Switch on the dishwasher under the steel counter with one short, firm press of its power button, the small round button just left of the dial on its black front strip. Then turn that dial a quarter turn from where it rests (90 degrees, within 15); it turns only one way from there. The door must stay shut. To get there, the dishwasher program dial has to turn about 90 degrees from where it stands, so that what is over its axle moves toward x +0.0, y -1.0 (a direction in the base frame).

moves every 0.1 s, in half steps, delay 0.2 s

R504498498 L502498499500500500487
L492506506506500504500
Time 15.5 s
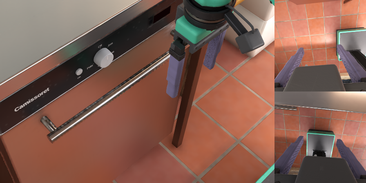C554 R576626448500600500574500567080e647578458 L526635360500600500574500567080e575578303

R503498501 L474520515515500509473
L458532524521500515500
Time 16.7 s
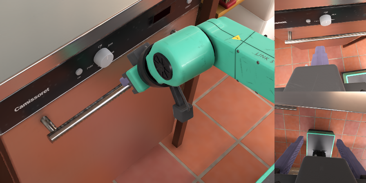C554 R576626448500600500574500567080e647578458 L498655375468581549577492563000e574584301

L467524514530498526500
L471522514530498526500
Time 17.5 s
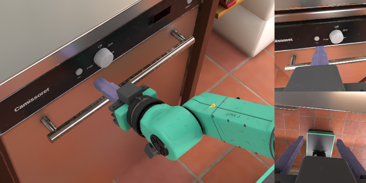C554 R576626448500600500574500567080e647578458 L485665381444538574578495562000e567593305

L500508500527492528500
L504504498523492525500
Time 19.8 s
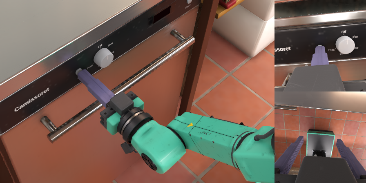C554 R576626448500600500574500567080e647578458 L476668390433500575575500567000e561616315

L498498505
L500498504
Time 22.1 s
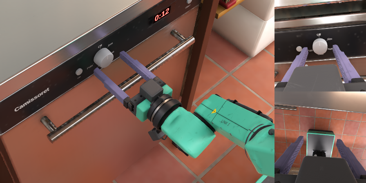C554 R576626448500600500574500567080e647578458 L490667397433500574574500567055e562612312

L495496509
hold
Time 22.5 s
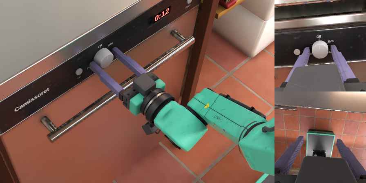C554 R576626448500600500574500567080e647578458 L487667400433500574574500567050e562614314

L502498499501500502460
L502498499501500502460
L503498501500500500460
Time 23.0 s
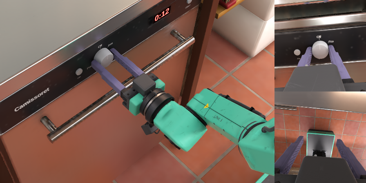C554 R576626448500600500574500567080e647578458 L487667400433500574574500567039e562615314

L503498501475500528490
L503498501456500546500
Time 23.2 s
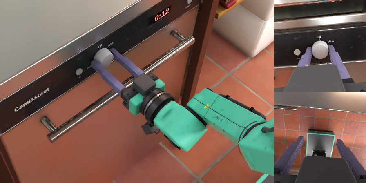C554 R576626448500600500574500567080e647578458 L487667400433500574574501567039e562615314

L503498501440500566500
L503498501432500576500
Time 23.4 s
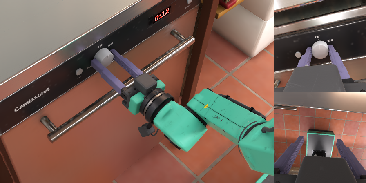C554 R576626448500600500574500567080e647578458 L487667400433500574573518566039e562615314

L503498501429500579500
L503498501430500578500
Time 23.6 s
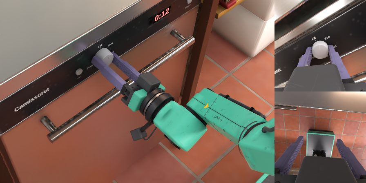C554 R576626448500600500574500567080e647578458 L487667400433500574564551558039e562614314

L503498501433500575500
L503498501441500567500
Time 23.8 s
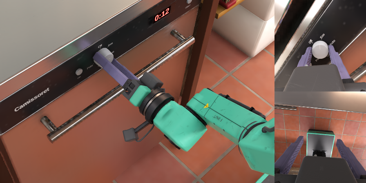C554 R576626448500600500574500567080e647578458 L487667400433500574545580541039e562614314

L503498501451500555500
L503498501468500537500
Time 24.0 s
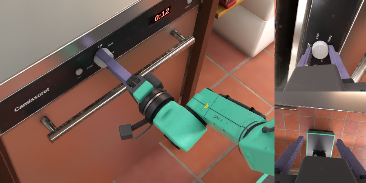C554 R576626448500600500574500567080e647578458 L487667400433500574522596519039e562614314

hold
hold
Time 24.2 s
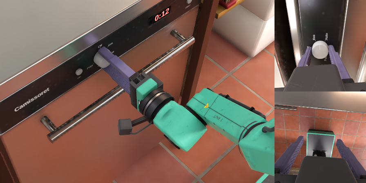C554 R576626448500600500574500567080e647578458 L487667400433500574504600503039e562614314

hold
L503498501501500502521
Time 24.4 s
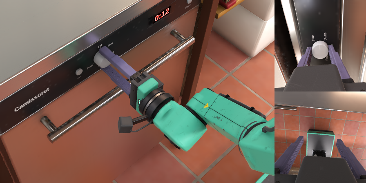C554 R576626448500600500574500567080e647578458 L487667400433500574500600500039e562614314

hold
hold
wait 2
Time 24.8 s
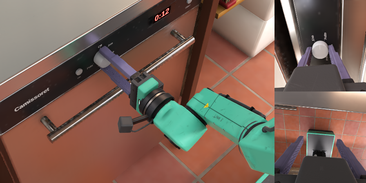C554 R576626448500600500574500567080e647578458 L487667400433500574500600499044e562614314

hold
L510496492
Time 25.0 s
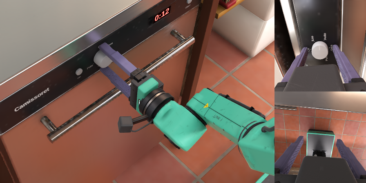C554 R576627448500600500574500567080e647578458 L487667400433500574500600500060e562615314

L522498480
L538498461
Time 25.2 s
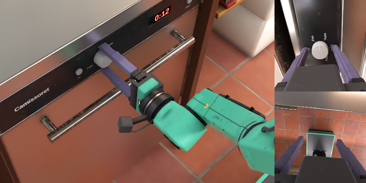C554 R576626448500600500574500567080e647578458 L487667400433500574499600500060e562615314

L553498444
L557496440
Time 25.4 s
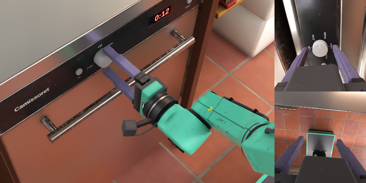C554 R576627448500600500574500567080e647578458 L491667396433500574500600500060e562611312

L552496446
L540496460
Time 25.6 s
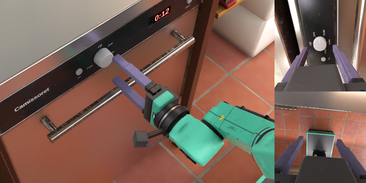C554 R576626448500600500574500567080e647578458 L496667391433500574500600500060e563609310

L527498472
L515498485
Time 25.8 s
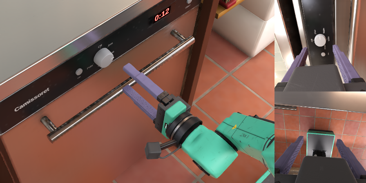C554 R576626448500600500574500567080e647578458 L500667385433500574500600500060e564605308

hold
hold
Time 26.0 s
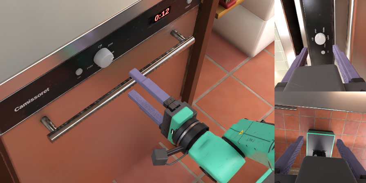C554 R576626448500600500574500567080e647578458 L503667382433500574500600500060e565602307

hold
hold
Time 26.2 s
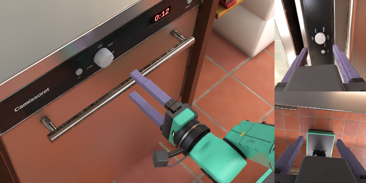C554 R576626448500600500574500567080e647578458 L503667382433500574500600500060e565602307

hold
hold
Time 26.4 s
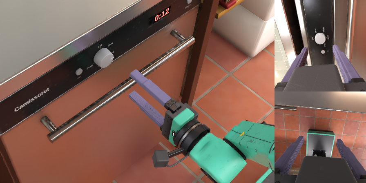C554 R576626448500600500574500567080e647578458 L503667382433500574500600500060e565602307

hold
hold
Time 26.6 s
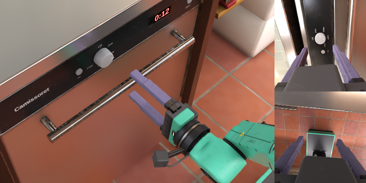C554 R576626448500600500574500567080e647578458 L503667382433500574500600500060e565602307

hold
hold
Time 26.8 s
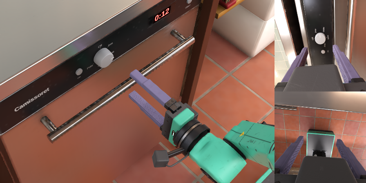C554 R576626448500600500574500567080e647578458 L503667382433500574500600500060e565602307

done
